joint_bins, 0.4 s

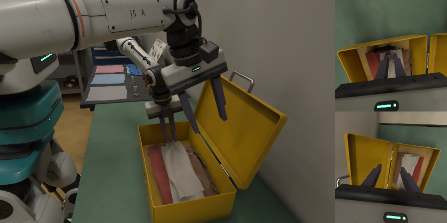R joints 119 50 -110 89 95 -75 -54, 588 -299 270, 38 1 -93, -93 -3 -38, 65. L joints 95 -10 -113 58 96 -69 -20, 543 -80 69, 19 1 -98, 98 3 19, 17. Torso joints 363. Base. Camera 398 -687 511, 19 87 -46, 98 -20 3

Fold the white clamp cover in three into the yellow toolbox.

128 128 128 128 128 128 128 129 127 127 129 124 128 127 125 78 128 128 128 128
